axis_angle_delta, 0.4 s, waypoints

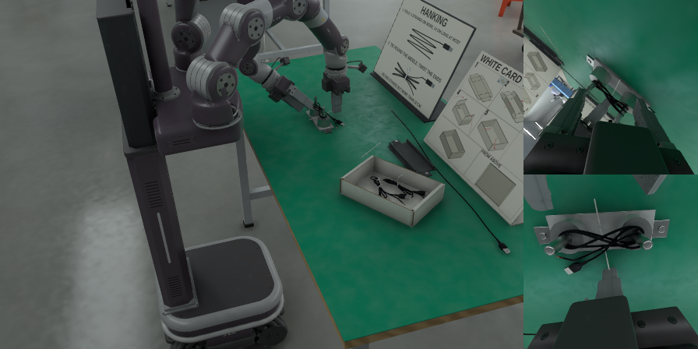R 492 43 30, 3 2 -100, -13 99 1, 0. L 378 45 62, 69 -31 -65, -10 85 -51, 76. Base. Camera -88 -1404 838, 17 81 -56, 97 -25 -7

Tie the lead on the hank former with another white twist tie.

right position: -1.8 -0.2 -0.5; rotation: -0.44 0.90 0.00 2.1
left position: 0.0 0.0 0.0
base: 0.0 0.0 0.0
